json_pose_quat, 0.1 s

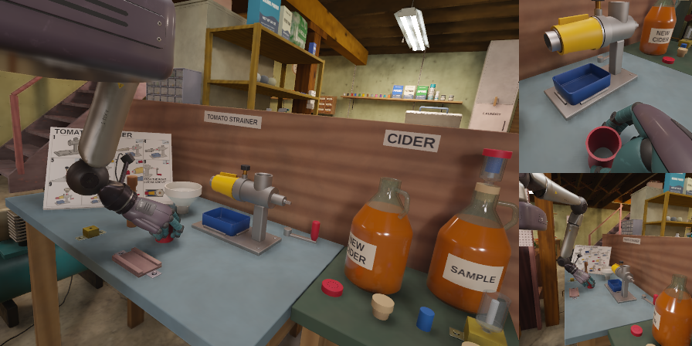R 406 232 786, 49 29 -82, 50 -86 0, 33, tips 14 22 124, 24 69 126, 6 71 124, -9 40 57, -21 41 52. Camera -37 -335 1110, 82 53 -21, 56 -82 9
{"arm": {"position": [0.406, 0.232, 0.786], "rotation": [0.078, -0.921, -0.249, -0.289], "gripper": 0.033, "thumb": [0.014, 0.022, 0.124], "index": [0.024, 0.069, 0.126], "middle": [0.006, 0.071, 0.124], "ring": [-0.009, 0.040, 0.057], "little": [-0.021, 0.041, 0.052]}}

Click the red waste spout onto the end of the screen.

{"arm": {"position": [0.398, 0.228, 0.799], "gripper": 0.018, "thumb": [0.019, 0.050, 0.115], "index": [0.021, 0.048, 0.120], "middle": [0.006, 0.059, 0.121], "ring": [-0.009, 0.041, 0.057], "little": [-0.021, 0.041, 0.051]}}
